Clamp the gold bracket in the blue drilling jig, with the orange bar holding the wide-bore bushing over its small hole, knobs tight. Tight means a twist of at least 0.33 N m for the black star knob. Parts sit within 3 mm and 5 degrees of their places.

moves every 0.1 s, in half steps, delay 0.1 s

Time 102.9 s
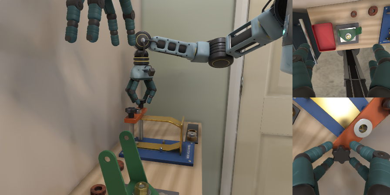C512 R496543451500600500413500451029t518477631i519523631m481523631r481477631e572498456 L483492344500600500535500593112t519566631i519434631m481434631r481566631e496449270

R501498498500400494500
R501498498501382493500
R501498498502378494500
R501498498502378494500
R501498498501378496500
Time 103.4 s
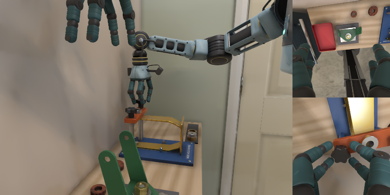C512 R495543451504600503473504404029t518477631i519523631m481523631r481477631e570494457 L483492344500600500535500594112t519566631i519434631m481434631r481566631e496449270

R501496498501376496500
R501498498501376496500
R501498498501376496500
R501498498501378496500
R501498498500378497500
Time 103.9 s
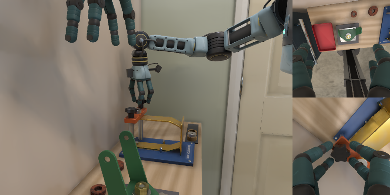C512 R495542451503600507564504423029t518477631i519523631m481523631r481477631e570491458 L483492344500600500535500594112t519566631i519434631m481434631r481566631e496449270

R503496500501378498500
R504498498501376498500
R504498498501376498500
R503498500501376498500
R503498500503378500500
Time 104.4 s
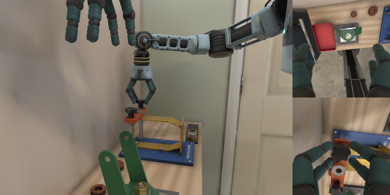C512 R495542451497600508600502508029t518477631i519523631m481523631r481477631e573489461 L483492344500600500535500594112t519566631i519434631m481434631r481566631e496449270

R503498500503378500500
R504500498503378500500
R503498500503378500500
R503498500503378500500
R501498498503376500500
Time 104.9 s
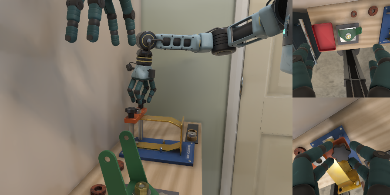C512 R495542451492600504552501586029t518477631i519523631m481523631r481477631e576487463 L483492344500600500535500594112t519566631i519434631m481434631r481566631e496449270

R501498498503396500500t500505500i500495500m500495500r500505500
R503498500503434500500
R503498500500470500500t500505500i500495500m500495500r500505500
Rt500505500i500495500m500495500r500505500
Rt500505500i500495500m500495500r500505500
